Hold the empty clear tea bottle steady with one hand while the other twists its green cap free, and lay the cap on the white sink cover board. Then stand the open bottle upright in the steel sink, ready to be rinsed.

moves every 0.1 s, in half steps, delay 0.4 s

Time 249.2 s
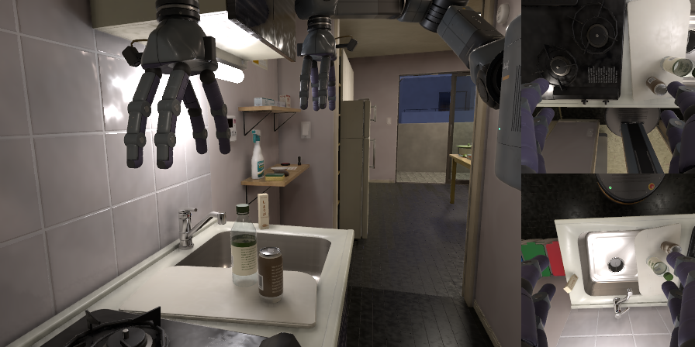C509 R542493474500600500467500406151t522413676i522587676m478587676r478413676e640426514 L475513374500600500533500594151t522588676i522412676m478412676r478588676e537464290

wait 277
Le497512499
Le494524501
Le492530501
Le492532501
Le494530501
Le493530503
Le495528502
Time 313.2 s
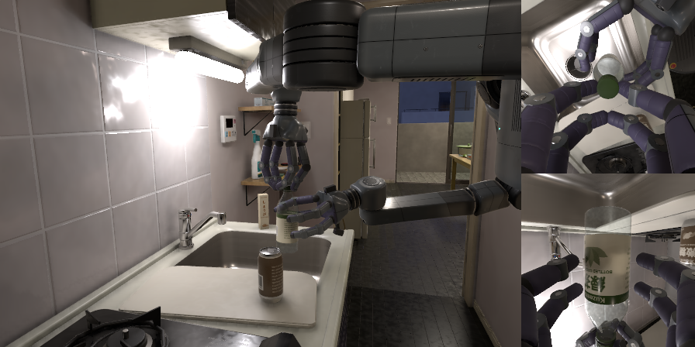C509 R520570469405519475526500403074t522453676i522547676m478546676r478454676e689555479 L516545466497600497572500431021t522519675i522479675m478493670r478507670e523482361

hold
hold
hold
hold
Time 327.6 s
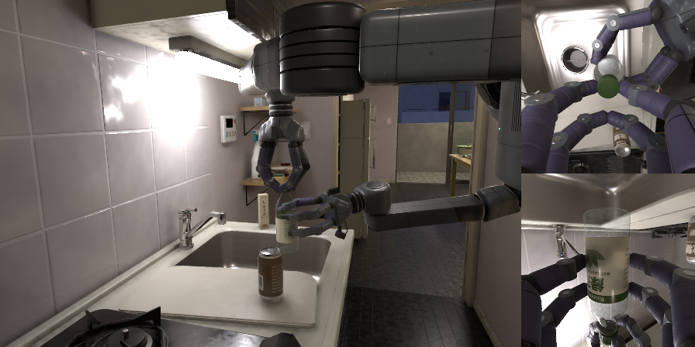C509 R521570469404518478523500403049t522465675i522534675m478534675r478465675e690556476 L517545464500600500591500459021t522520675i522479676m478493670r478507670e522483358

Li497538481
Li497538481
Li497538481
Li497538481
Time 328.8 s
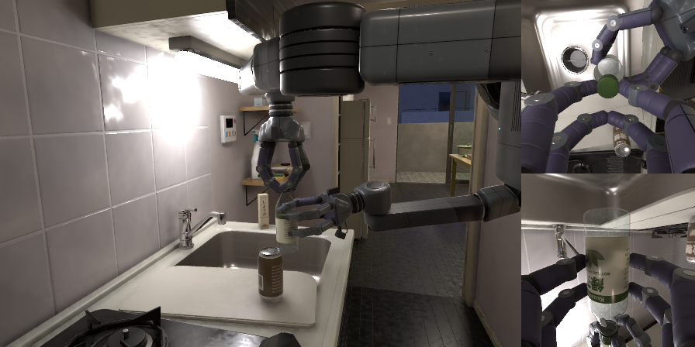C509 R521570469404518478523500403049t522465675i522534675m478534675r478465675e690556476 L517545464500600500591500459021t522520675i522479676m478493670r478507670e522483358

Li497538481
Li497538481
Li497538481
Li497538481
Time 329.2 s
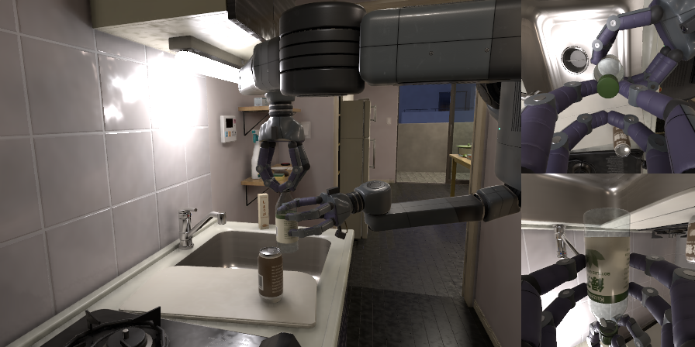C509 R521570469404518478523500403049t522465675i522534675m478534675r478465675e690556476 L517545464500600500591500459021t522520675i522479676m478493670r478507670e522483358

Li497538481
Li497538481
Li497538481
Li497538481
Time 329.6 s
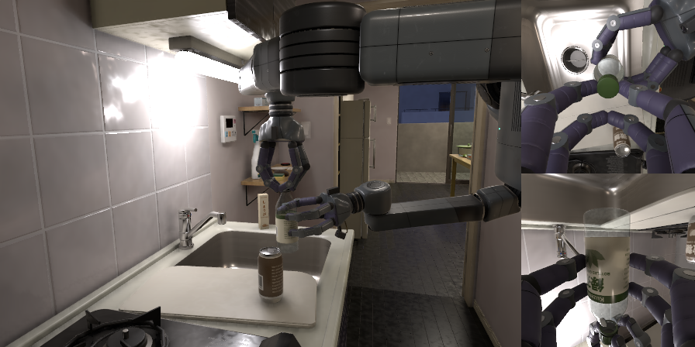C509 R521570469404518478523500403049t522465675i522534675m478534675r478465675e690556476 L517545464500600500591500459021t522520675i522479676m478493670r478507670e522483358

Li497538481
Li497538481
Li497538481
Li497538481
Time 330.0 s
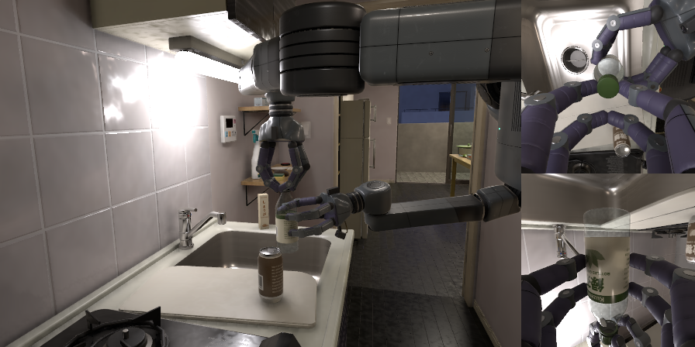C509 R521570469404518478523500403049t522465675i522534675m478534675r478465675e690556476 L517545464500600500591500459021t522520675i522479676m478493670r478507670e522483358

Li497538481
Li497538481
Li497538481
Li497538481
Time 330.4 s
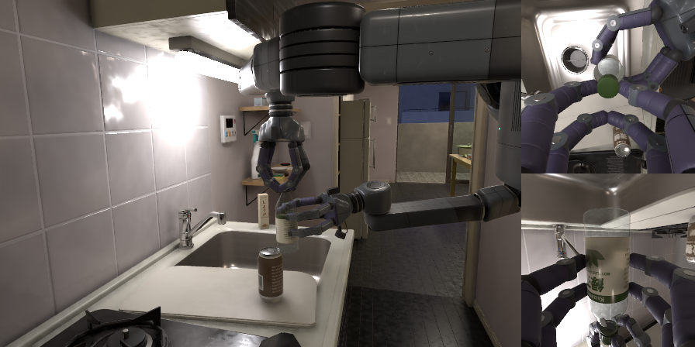C509 R521570469404518478523500403049t522465675i522534675m478534675r478465675e690556476 L517545464500600500591500459021t522520675i522479676m478493670r478507670e522483358

Li497538481
Li497538481
Li497538481
Li497538481
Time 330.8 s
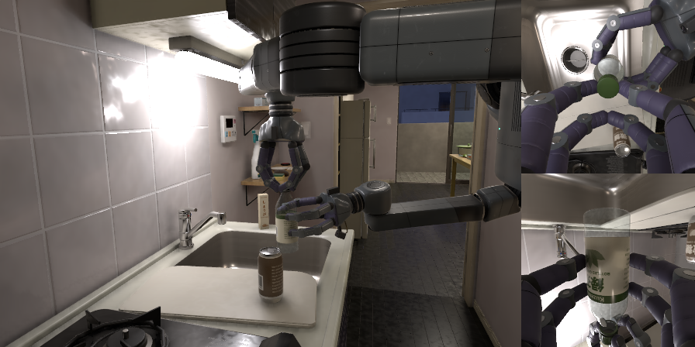C509 R521570469404518478523500403049t522465675i522534675m478534675r478465675e690556476 L517545464500600500591500459021t522520675i522479676m478493670r478507670e522483358

Li497538481
Li497538481
Li497538481
Li497538481
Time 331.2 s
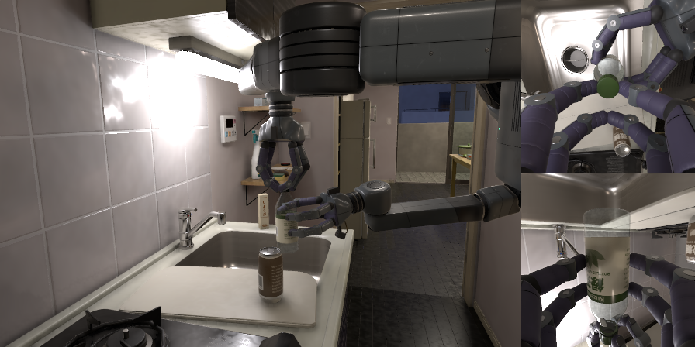C509 R521570469404518478523500403049t522465675i522534675m478534675r478465675e690556476 L517545464500600500591500459021t522520675i522479676m478493670r478507670e522483358

Li497538481
Li497538481
Li497538481
Li497538481
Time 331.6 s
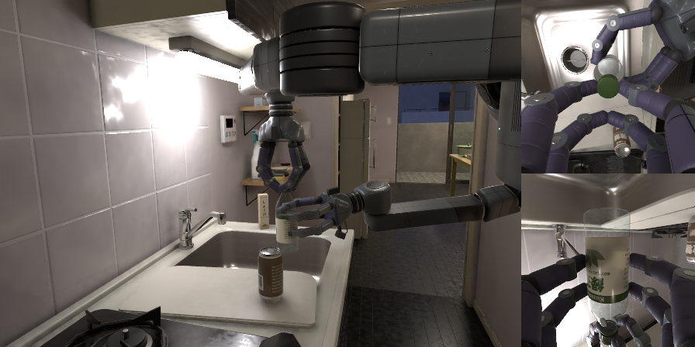C509 R521570469404518478523500403049t522465675i522534675m478534675r478465675e690556476 L517545464500600500591500459021t522520675i522479676m478493670r478507670e522483358

Ri500489498m500490498r500516495 Li497538481
Li497538481
Li497538481
Li497538481
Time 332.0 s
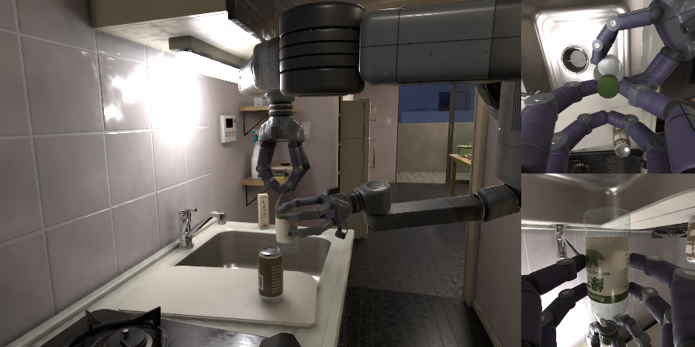C509 R521570469404518478523500403049t522465675i522534675m478534675r478465675e690556476 L517545464500600500591500459021t522520675i522479676m478493670r478507670e522483358

Li497538481
Li497538481
Li497538481
Li497538481
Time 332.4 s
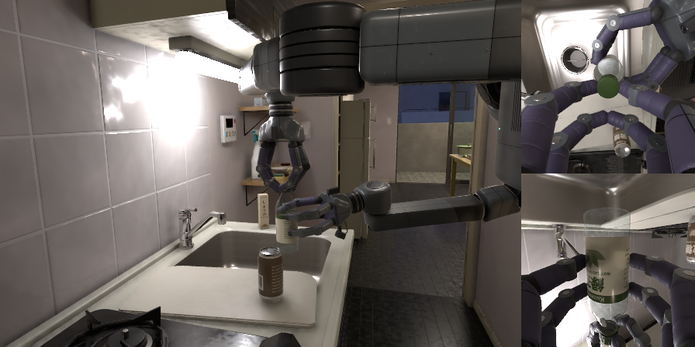C509 R521570469404518478523500403049t522466675i522534675m478534675r478465675e690556476 L517545464500600500591500459021t522520675i522479676m478493670r478507670e522483358

Li497538481
Li497538481
Li497538481
Li497538481
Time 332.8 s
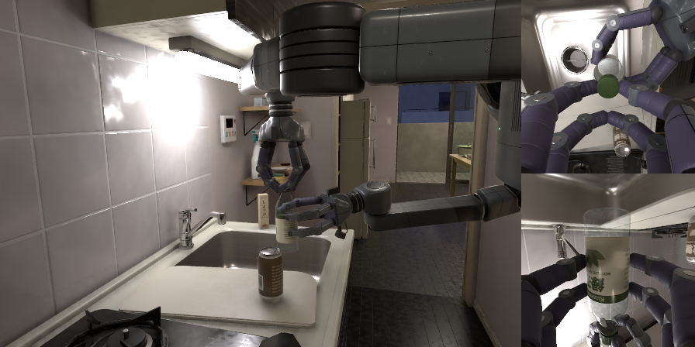C509 R521570469404518478523500403049t522466675i522534675m478534675r478465675e690556476 L517545464500600500591500459021t522520675i522479676m478493670r478507670e522483358

Li497538481
Li497538481
Li497538481
Li497538481
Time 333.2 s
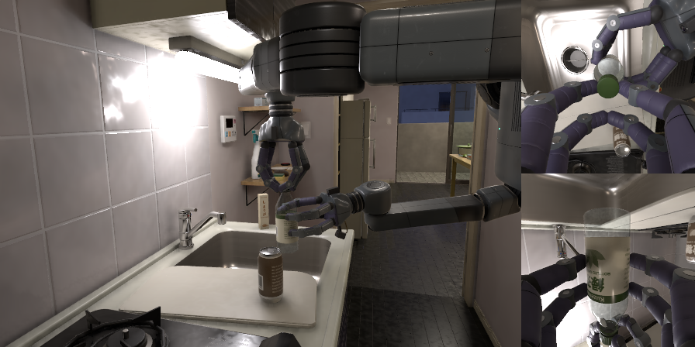C509 R521570469404518478523500403049t522466675i522534675m478534675r478465675e690556476 L517545464500600500591500459021t522520675i522479676m478493670r478507670e522483358

Li497538481
Li497538481
Li497538481
Li497538481
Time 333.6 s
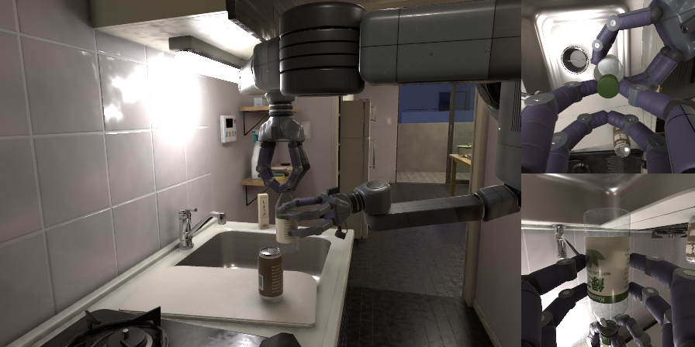C509 R521570469404518478523500403049t522466675i522534675m478534675r478465675e690556476 L517545464500600500591500459021t522520675i522479676m478493670r478507670e522483358

Li497538481
Li497538481
Li497538481
Li497538481
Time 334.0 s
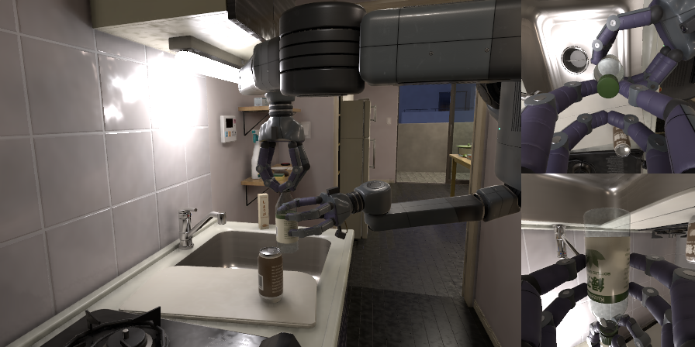C509 R521570469404518478523500403049t522466675i522534675m478534675r478465675e690556476 L517545464500600500591500459021t522520675i522479676m478493670r478507670e522483358

Li497538481
Li497538481
Li497538481
Li497538481
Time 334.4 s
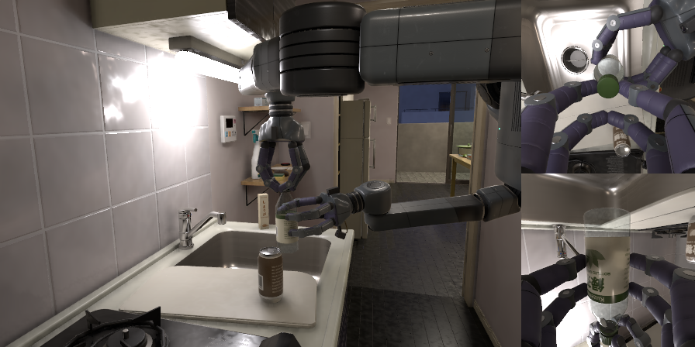C509 R521570469404518478523500403049t522466675i522534675m478534675r478465675e690556476 L517545464500600500591500459021t522520675i522479676m478493670r478507670e522483358

Li497538481
Li497538481
Li497538481
Li497538481
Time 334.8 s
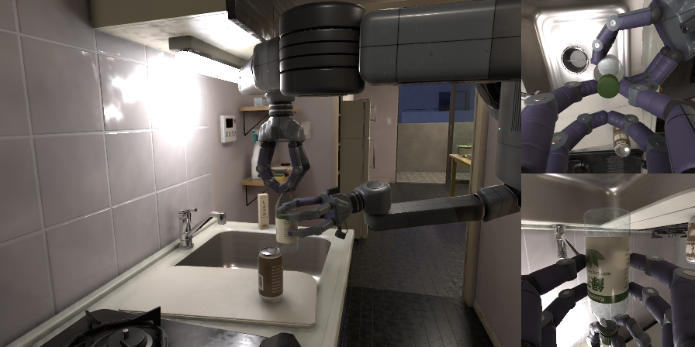C509 R521570469404518478523500403049t522466675i522534675m478534675r478465675e690556476 L517545464500600500591500459021t522520675i522479676m478493670r478507670e522483358

Li497538481
Li497538481
Li497538481
Li497538481
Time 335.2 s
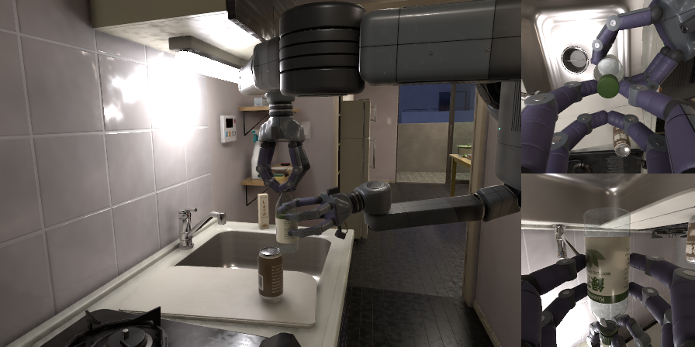C509 R521570469404518478523500403049t522466675i522534675m478534675r478465675e690556476 L517545464500600500591500459021t522520675i522479676m478493670r478507670e522483358

Li497538481
Li497538481
Li497538481
Li497538481
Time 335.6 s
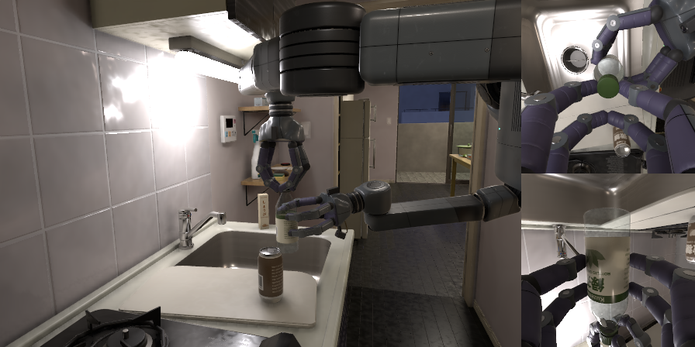C509 R521570469404518478523500403049t522466675i522534675m478534675r478465675e690556476 L517545464500600500591500459021t522520675i522479676m478493670r478507670e522483358

Li497538481
Li497538481
Li497538481
Li497538481
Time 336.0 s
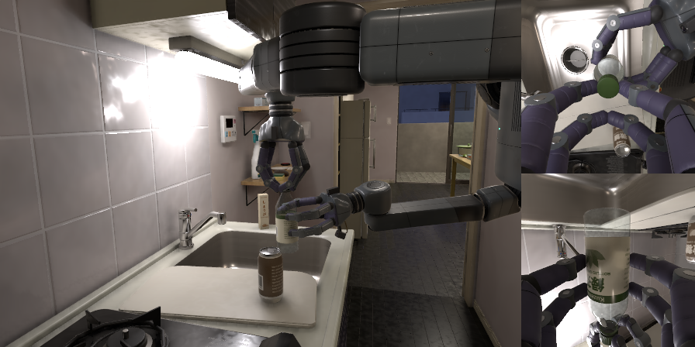C509 R521570469404518478523500403049t522466675i522534675m478534675r478465675e690556476 L517545464500600500591500459021t522520675i522479676m478493670r478507670e522483358

Li497538481
Li497538481
Li497538481
Li497538481
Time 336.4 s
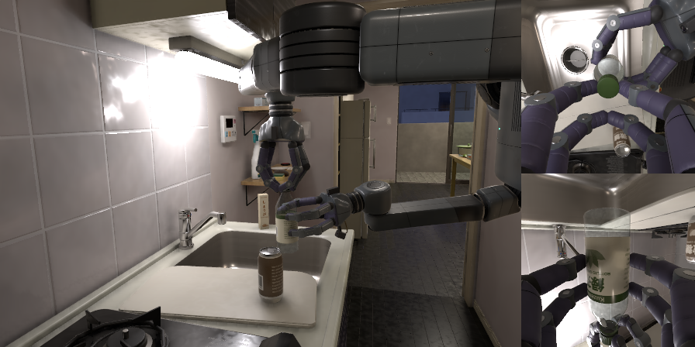C509 R521570469404518478523500403049t522466675i522534675m478534675r478465675e690556476 L517545464500600500591500459021t522520675i522479676m478493670r478507670e522483358

Li497538481
Li497538481
Li497538481
Li497538481
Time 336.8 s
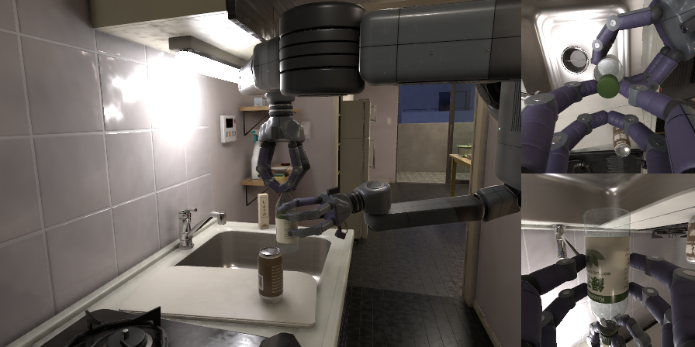C509 R521570469404518478523500403049t522466675i522534675m478534675r478465675e690556476 L517545464500600500591500459021t522520675i522479676m478493670r478507670e522483358

Li497538481
Li497538481
Li497538481
Li497538481
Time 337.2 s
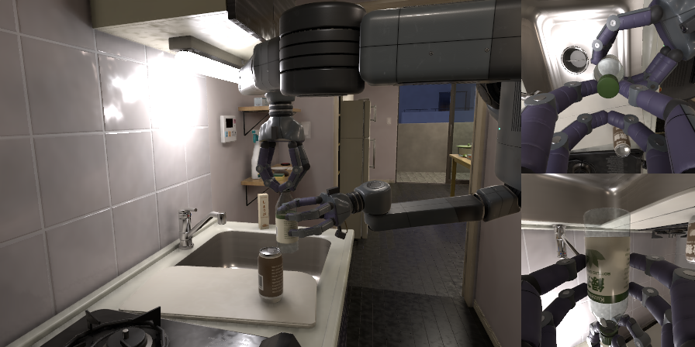C509 R521570469404518478523500403049t522466675i522534675m478534675r478465675e690556476 L517545464500600500591500459021t522520675i522479676m478493670r478507670e522483358

Li497538481
Li497538481
Li497538481
Li497538481
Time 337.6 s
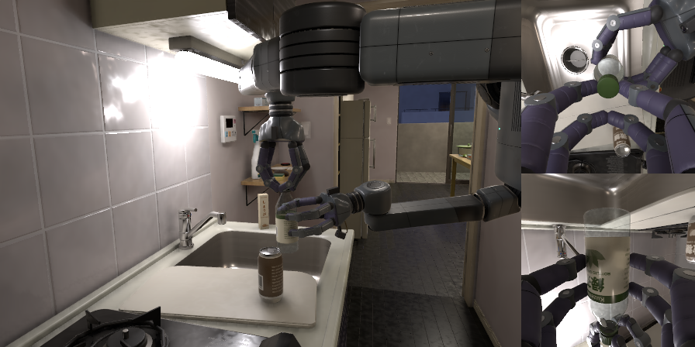C509 R521570469404518478523500403049t522466675i522534675m478534675r478465675e690556476 L517545464500600500591500459021t522520675i522479676m478493670r478507670e522483358

Li497538481
Li497538481
Li497538481
Li497538481
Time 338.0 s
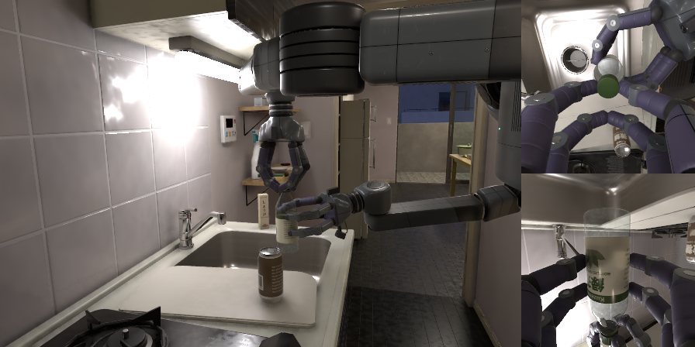C509 R521570469404518478523500403049t522466675i522534675m478534675r478465675e690556476 L517545464500600500591500459021t522520675i522479676m478493670r478507670e522483358

Li497538481
Li497538481
Li497538481
Li496538481
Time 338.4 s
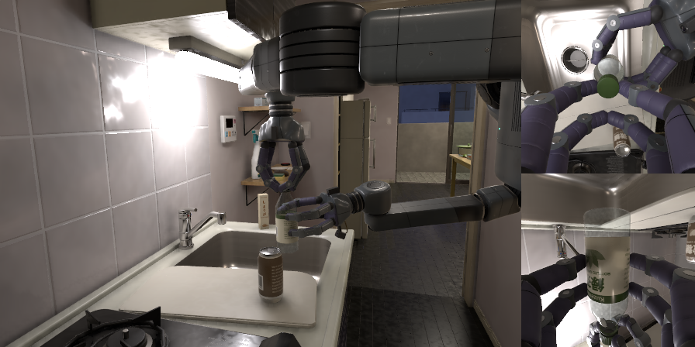C509 R521570469404518478523500403049t522466675i522534675m478534675r478465675e690556476 L517545464500600500591500459021t522520675i522479676m478493670r478507670e522483358

Li496538481
Li496538481
Li496538481
Li496538481
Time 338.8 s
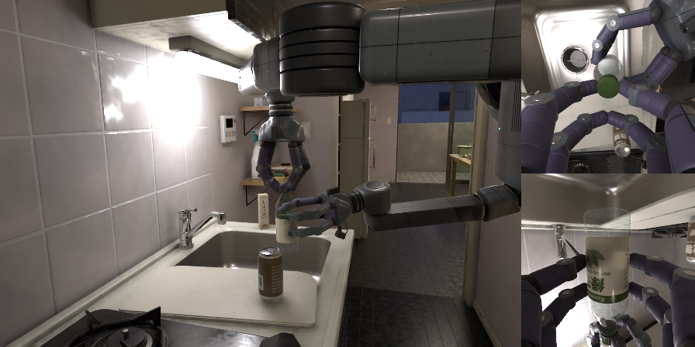C509 R521570469404518478523500403049t522466675i522534675m478534675r478465675e690556476 L517545464500600500591500459021t522520675i522479676m478493670r478507670e522483358

Li496538481
Li496538481
Li496538481
Li496538481
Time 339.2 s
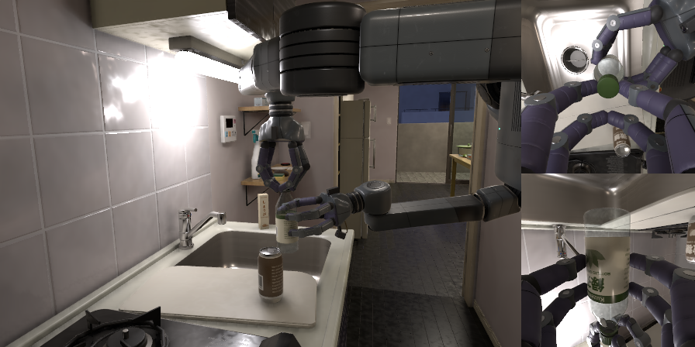C509 R521570469404518478523500403049t522466675i522534675m478534675r478465675e690556476 L517545464500600500591500459021t522520675i522479676m478493670r478507670e522483358

Li496538481
Li496538481
Li496538481
Li496538481
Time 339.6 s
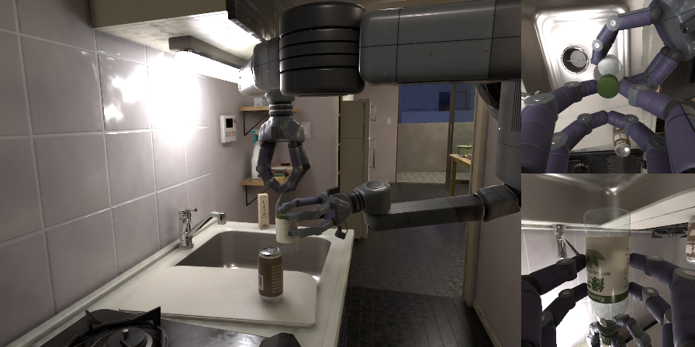C509 R521570469404518478523500403049t522466675i522534675m478534675r478465675e690556476 L517545464500600500591500459021t522520675i522479676m478493670r478507670e522483358

Li496538481
Li496538481
Li496538481
Li496538481
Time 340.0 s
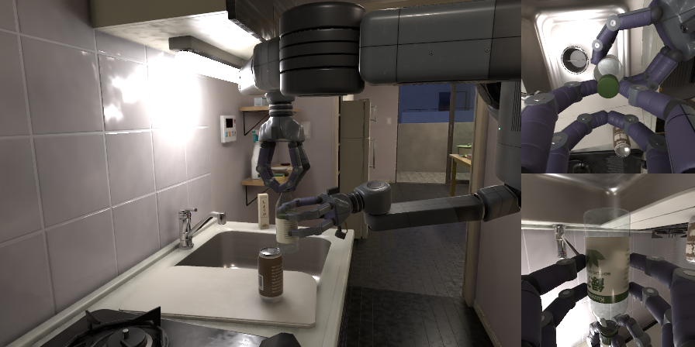C509 R521570469404518478523500403049t522466675i522534675m478534675r478465675e690556476 L517545464500600500591500459021t522520675i522479676m478493670r478507670e522483358

Li496538481
Li496538481
Li496538481
Li496538481
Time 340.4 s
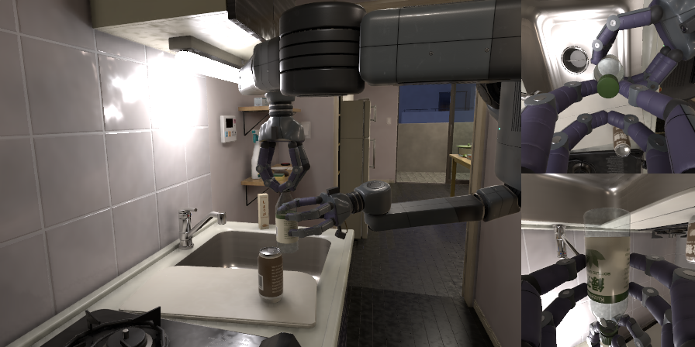C509 R521570469404518478523500403049t522466675i522534675m478534675r478465675e690556476 L517545464500600500591500459021t522520675i522479676m478493670r478507670e522483358

Li496538481
Li496538481
R498500496 L497500497i496538481
R492500492501498502500 L492500492500502500500i496538481
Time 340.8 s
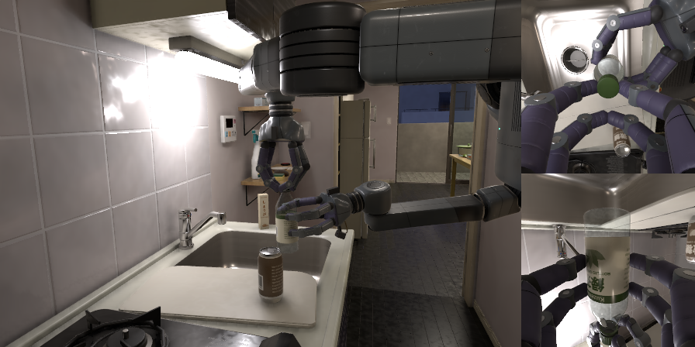C509 R521570469404518478523500403049t522466675i522534675m478534675r478465675e690556476 L517545464500600500591500459021t522520675i522479676m478493670r478507670e522483358

R483498486501494502500 L482500484i496538481
R472498475498492501500 L471500474500498500500i496538481
R459500466498486501500 L460500463500494500500i496538481
R448500457501482502500 L451500454500490500500i496538481
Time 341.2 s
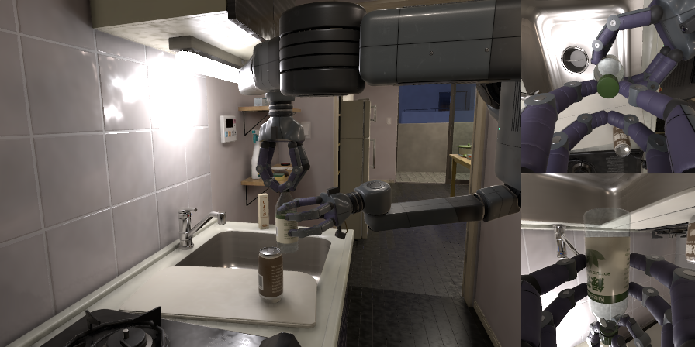C509 R520570469404517477523500403049t522466675i522534675m478534675r478465675e689556476 L516545464500600500591500458021t522520675i522479676m478493670r478507670e522483358

R441498452501480502500 L444500448500484500500t500474488i496538481
R441498450500478500500e422524512 L443500446500480500500i496538481
R441498450500478500500e419522505 L445500446500478500500i496538481
R441498450499478503500e417516504 L445500446500478500500i496538481
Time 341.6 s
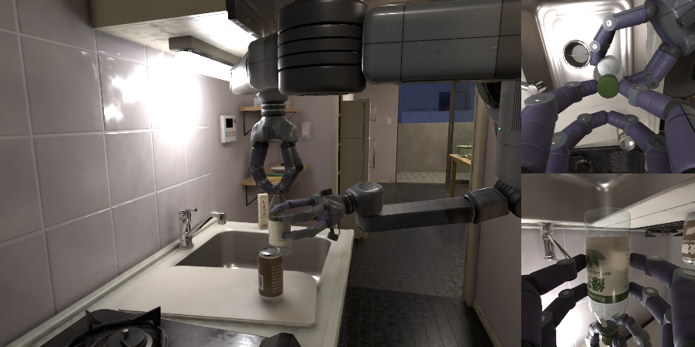C509 R514570464406516470530500405049t522466675i522535675m478534675r478466675e682559479 L510545458500600500591500459021t522520676i522479676m478493670r478507670e521483353

R438498449499476503500e414512503 L446500447500476500500i496538481
R438498449500478500500e412510500 L446500447498476501500i496538481
R440498448500478500500e412506495 L445500446498478501500i496538481
R440498448499478503500 L446500447500478500500i496538481
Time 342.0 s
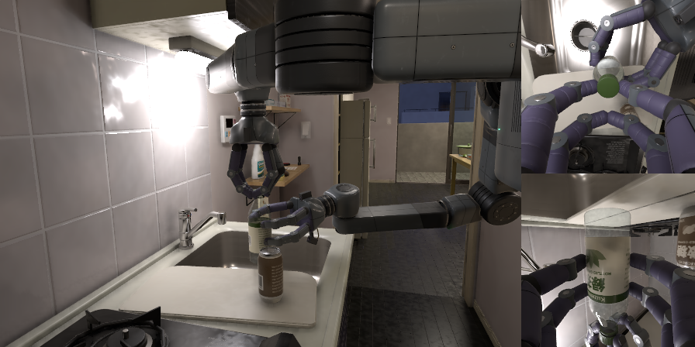C509 R499570451413515453547500412049t522466675i522535675m478534675r478465675e660565482 L497545445500600500597500474021t522520676i522479676m478493670r478507670e520484340

R441498452499478503500 L447500449500478500500i496538481
R445498454500480500500 L450502452498478501500i497537481
R455504463500484500500 L461506462498482501500i497537481
R474514476500492500500 L477518477500490500500i497537481
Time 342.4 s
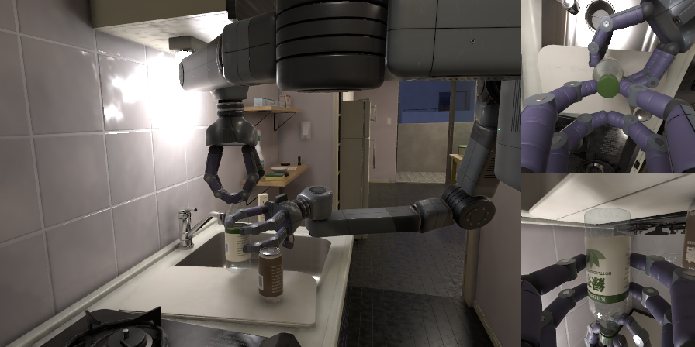C509 R486570439423514438562499422050t522466675i522535675m478534675r478465675e640566480 L484545433500600500600500491021t522520676i522479676m478493670r478507670e520484332

R490520491501498502500 L489524490500496500500i497538481
R497516497501500502500 L498518496i497537481
R500508500 L500512500i497537481
Li497537481
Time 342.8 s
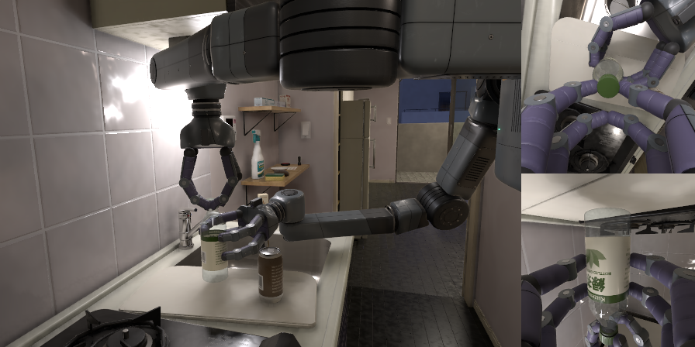C509 R475571429432513428573499432050t522466675i522535675m478534675r478465675e625565478 L475546424500600500600500505021t522520676i522479675m478493670r478507670e521484328

Li497537481
R500500500 Li497537481
Li497537481
Li497537481
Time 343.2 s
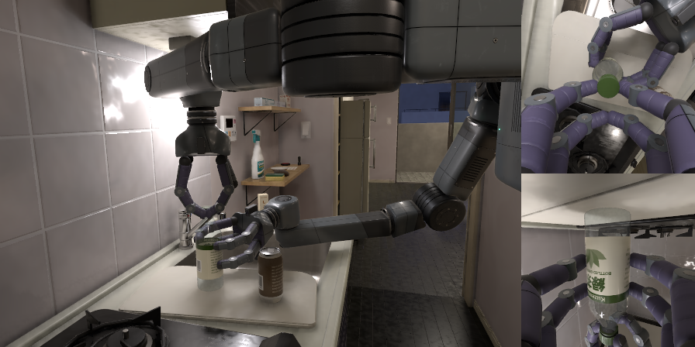C509 R474574429433513427573499432050t522466675i522535675m478534675r478465675e625565477 L474549423500600500600500506021t522520676i522479675m478493670r478507670e521485327

Li497537481
Li497537481
Li497537481
Li497537481
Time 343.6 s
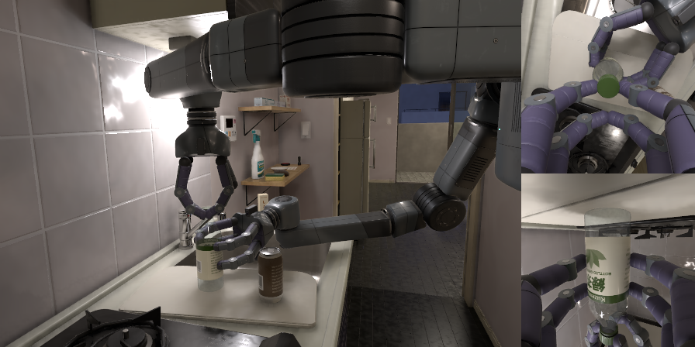C509 R474574429433513427573499432049t522466675i522535675m478534675r478465675e625565477 L474549423500600500600500506021t522520676i522479675m478493670r478507670e521485327

Li497537481
Li497537481
Lt501475489i497536483m500520489r500479489
Lt500488495i498518493m500510495r500490495
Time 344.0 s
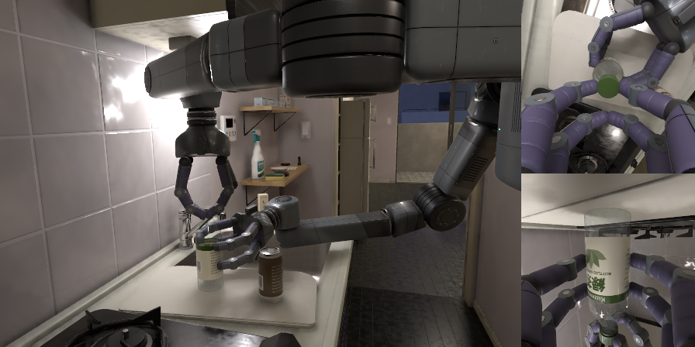C509 R474574429433513427573499432049t522466675i522535675m478534675r478465675e625565477 L474549423500600500600500506021t522520676i522479675m478493670r478507670e521485327

L500500500t500501500i500500501m500500501r500500501
Lt500502500i500499500m500499500r500501500
L500498500500502500500t500502500i500497500m500498500r500503500
L500496500500510500500t500503499i500496499m500497499r500503499
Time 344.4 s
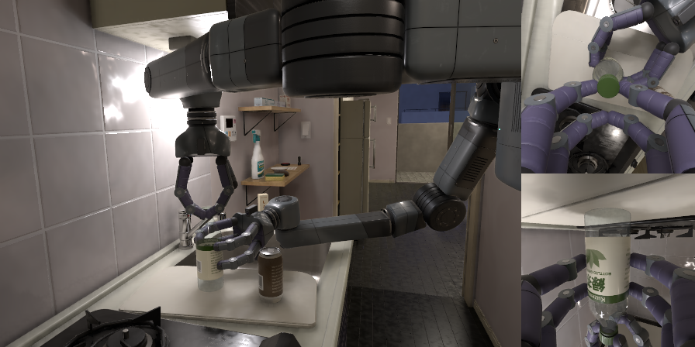C509 R474574429432513427573499432049t522466675i522535675m478534675r478465675e625565477 L474549423500600500600500506021t522520676i522479675m478493671r478507670e521485327

Ri500487497m500488498r500514496 L498492501500520500500t500505500i500494500m500489502r500510502
L495490502500536500500i500496500m500486503r500513503
L490488502500552500500t500501500m500487504r500513504
L488488503500560500500m500491503r500510503
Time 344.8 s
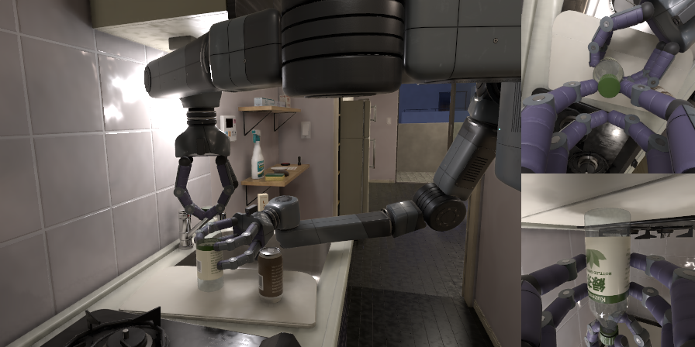C509 R474574429432513427573499432050t522466675i522535675m478534675r478466675e625565477 L474549423500600500600500505026t522523676i522478676m478491671r478509671e521485327

L489490505500560500500t500499500m500494502
L492494506500552500500
L493496505500540500500
L496498502498526501500r500501500
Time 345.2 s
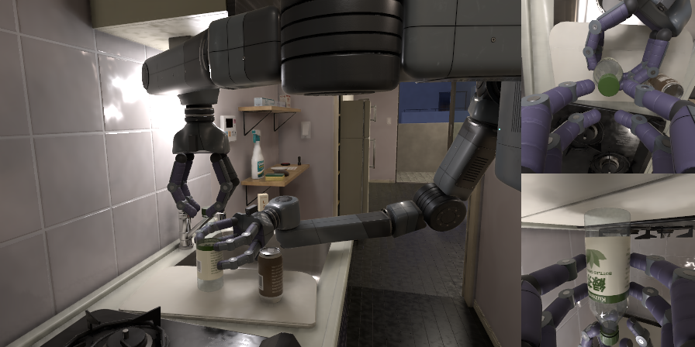C509 R474574429432513428573500432049t522466675i522535675m478535675r478466675e625565477 L472547423500600500596500473035t522527676i522473676m478478674r478522674e520484329

hold
hold
hold
Lt500495500i500504500m500504500r500496500
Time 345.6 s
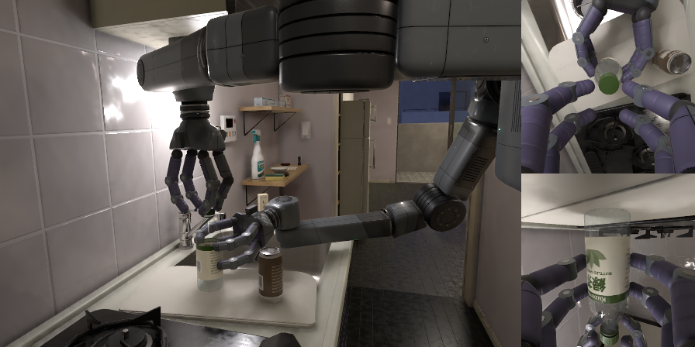C509 R474574429432513428573500432049t522466675i522535675m478535675r478466675e625565477 L470546424501600500580500441035t522527676i522473676m478474676r478526675e520484331

hold
Li500504500m500504500
Lt500497500i500504500m500504500r500496500
Lt500497499i500504499m500505499r500496499
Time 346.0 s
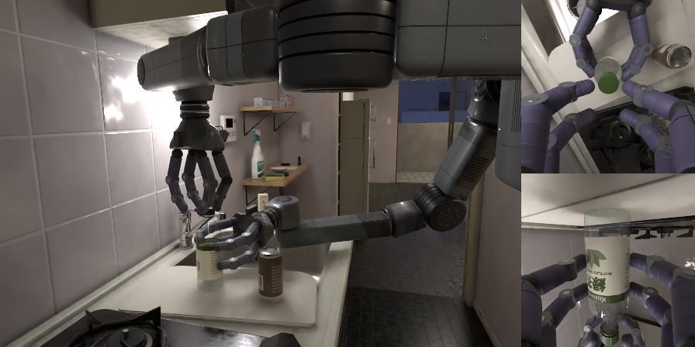C509 R474574429432513428573500432049t522466675i522535675m478535675r478466675e625565477 L470546424500600499579499439035t522527676i522473676m478473676r478527675e520484331

Lt500499500i500500501m500500501r500500501
Lt500497499i500504499m500504499r500496499
Lt500491497i500513496m500512496r500488496
Lt500501500i500501500m500501500r500499500
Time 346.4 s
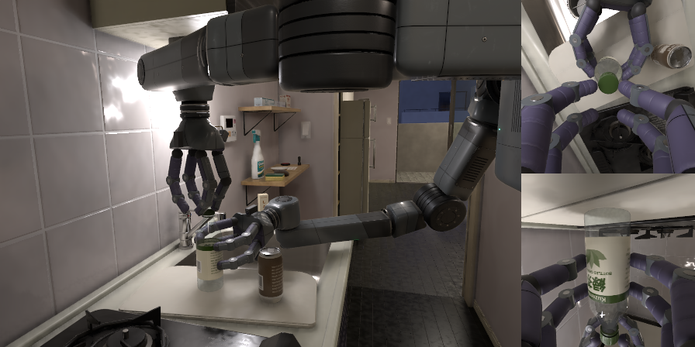C509 R474574429432513428573500432049t522466675i522535675m478535675r478466675e625565477 L470546424500600499579499439024t522521676i522478676m478478676r478522675e520484331

Lt500498500i500505499m500505499r500496499
hold
Lt500499500i500501500m500501500r500499500
Li500500501m500499500r500501500
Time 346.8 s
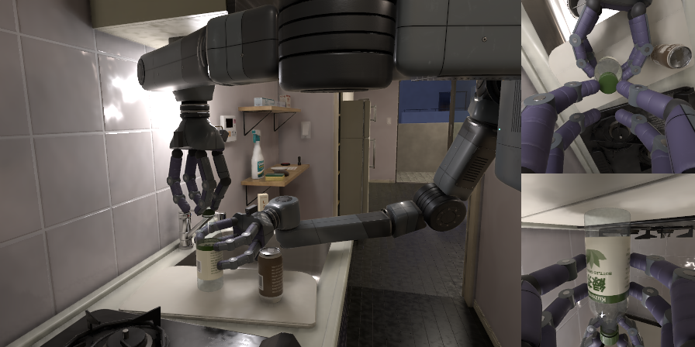C509 R474574429432513428573500432049t522466675i522535675m478535676r478466675e625565477 L470546424500600500579500439013t522516674i522484674m478486674r478515674e520484331

Lt500501501i500499501m500497501r500502501
Li500498501r500503501
Rr500513497 Lt500502501m500497501
hold
